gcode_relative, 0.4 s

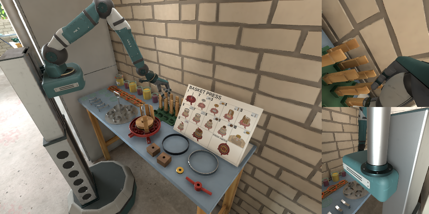R 592 -183 991, 7 -41 -91, 98 19 -1, 10, tips 15 29 125, 15 65 125, 6 44 74. Base. Camera 125 -1022 1535, 37 75 -55, 87 -49 -7

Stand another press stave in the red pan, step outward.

G91 G1 X18.6 Y-9.0 Z-38.9 A-2.9 B-0.8 C2.7 S1.3
M100 (thumb) 0.1 3.2 -0.9
M100 (index) 1.2 -4.5 -0.3
